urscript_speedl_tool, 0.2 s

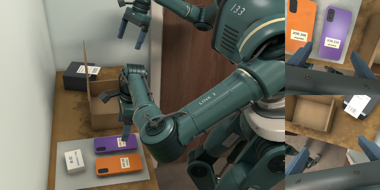R -54 595 1182, -34 90 -26, -61 0 80, 110. L -65 725 811, -19 98 -3, -17 0 99, 86. Base. Camera 1571, 0 59 81, 100 0 0

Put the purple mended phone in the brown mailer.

speedl(in_tool([0.000, 0.000, 0.000, 0.00, 0.00, 0.00]), a=5) # right
rq_move(0) # right
speedl(in_tool([0.022, -0.005, 0.098, 0.02, -0.10, 0.00]), a=5) # left
rq_move(56) # left
set_base([0.000, 0.000, 0.00])
